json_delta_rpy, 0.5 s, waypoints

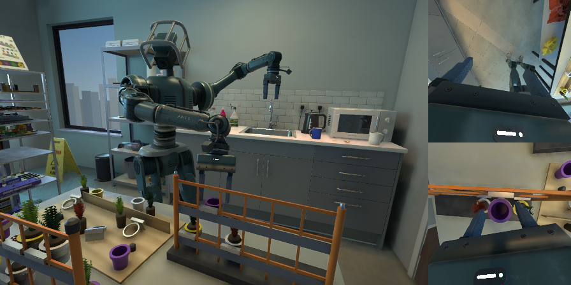R 656 -275 200, 23 -31 -92, -80 -60 0, 65. L 419 405 485, 0 0 -100, 0 -100 0, 110. Base. Camera 1038 -670 482, -68 70 -22, 71 70 3

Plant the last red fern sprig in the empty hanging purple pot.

{"right": {"position": {"x": -63.0, "y": -11.3, "z": 25.1}, "rotation": {"roll": -0.3, "pitch": -0.1, "yaw": -4.6}}, "left": {"position": {"x": -0.2, "y": 0.1, "z": 0.3}}, "base": {"forward": 0.0, "left": 0.1, "turn_left": 0.0}}
